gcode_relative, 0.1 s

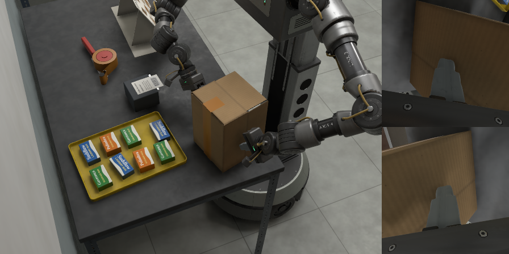R 381 86 138, -7 66 -74, 10 -74 -67, 0. L 351 327 138, 8 -66 -75, 8 -74 66, 0. Base. Camera 957 1094 1397, -30 -57 -77, -88 48 -2

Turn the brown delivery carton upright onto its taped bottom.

T1 G91 G1 X-0.1 Y0.6 Z0.2 A1.3 B-7.7 C0.0 S0.0
T2 G91 G1 X0.1 Y-0.2 Z0.1 A0.9 B-7.6 C-0.3 S0.0
